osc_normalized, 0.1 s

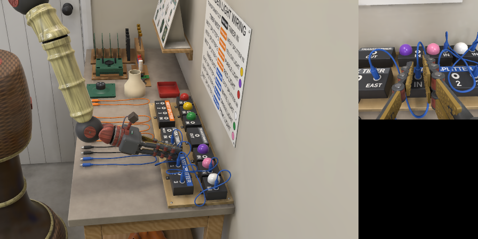R 618 -507 78, 92 -18 -34, -19 -98 2, 19. Base. Camera 234 -1509 831, 32 80 -51, 94 -34 5

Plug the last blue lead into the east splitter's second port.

[-0.040, 0.006, 0.012, 0.000, 0.000, 0.000, 0.72, 0.000, 0.000, 0.000]
